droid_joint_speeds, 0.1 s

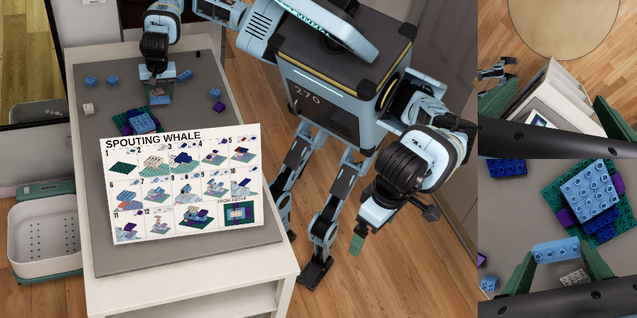R joints -25 92 54 121 94 -93 -17, 373 -440 111, -1 0 -100, 76 -65 -1, 62. L joints 151 34 -106 44 107 -114 -86, 583 396 380, 0 0 -100, 100 -10 0, 110. Torso joints 414. Base. Camera 1285 542 1296, -55 -39 -74, -63 77 6

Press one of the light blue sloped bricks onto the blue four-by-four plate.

[-0.84, 0.40, 0.73, -0.82, 0.11, 0.09, -1.02, 0.53, -0.01, 0.01, 0.00, 0.02, 0.00, 0.01, 0.01, 0.00, 0.004, 0.000, 0.000, 0.00]
